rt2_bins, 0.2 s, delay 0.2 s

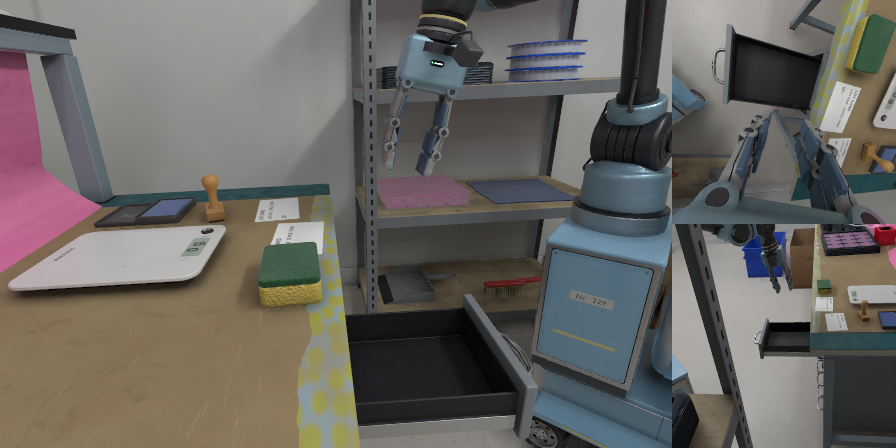R 462 664 870, 16 17 -97, 70 67 24, 44. Camera 159 1146 981, 64 -68 -36, -74 -67 -4

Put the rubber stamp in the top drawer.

0 162 146 136 126 132 128 152
